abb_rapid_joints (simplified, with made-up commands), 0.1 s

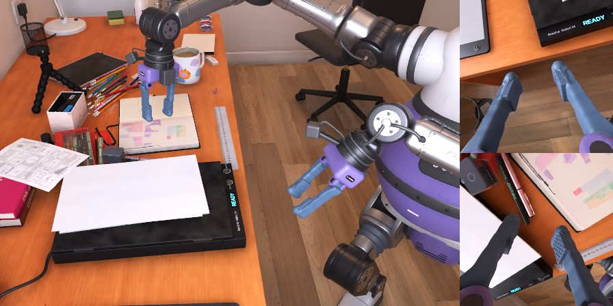R joints -27 113 17 81 111 -74 -85, 473 -596 128, 13 -2 -99, -98 13 -13, 42. L joints 85 3 -80 89 58 -69 43, 522 -151 134, 46 -46 -76, -71 -71 0, 40. Torso joints 66. Camera 1095 172 694, -62 -53 -58, -65 76 0
T_ROB_R: MoveAbsJ [-27.4,112.7,17.3,80.7,111.2,-74.4,-84.5], v10, fine, tool0;
T_ROB_R: g_MoveTo 41.8;
T_ROB_L: MoveAbsJ [85.3,3.0,-79.7,89.1,58.2,-69.1,43.1], v10, fine, tool0;
T_ROB_L: g_MoveTo 39.7;
Set_torso [66.0];

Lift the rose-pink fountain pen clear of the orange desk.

T_ROB_R: MoveAbsJ [-40.0,114.5,24.6,68.2,117.5,-72.0,-110.7], v600, fine, tool0;
T_ROB_R: g_MoveTo 33.8;
T_ROB_L: MoveAbsJ [82.6,3.2,-78.9,88.6,55.8,-58.6,35.3], v200, fine, tool0;
T_ROB_L: g_MoveTo 31.7;
